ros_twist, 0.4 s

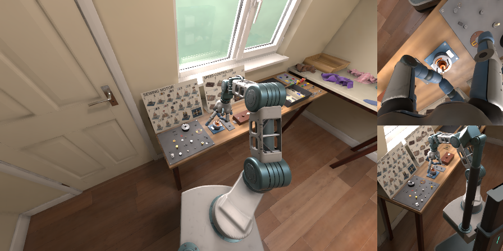R 619 -63 845, -2 2 -100, 87 50 0, 1, tips 0 -10 128, 111 0 149, 0 10 128, -109 0 149. Base. Head -1 50. Camera 17 162 1496, 64 -1 -77, -1 -100 0

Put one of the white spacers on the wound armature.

twist: {linear: {x: 0.020, y: -0.028, z: -0.026}, angular: {x: 0.01, y: -0.01, z: -0.11}}
gripper: {position: 0.000}
thumb: {thumb_x: 0.000, thumb_y: 0.000, thumb_z: 0.000}
index: {index_x: 0.004, index_y: 0.000, index_z: -0.003}
middle: {middle_x: 0.000, middle_y: 0.000, middle_z: 0.000}
ring: {ring_x: -0.005, ring_y: 0.000, ring_z: -0.002}
cmd_vel: {linear: {x: 0.000, y: 0.000}, angular: {z: 0.000}}
head: {pan: 0.00, tilt: 0.00}
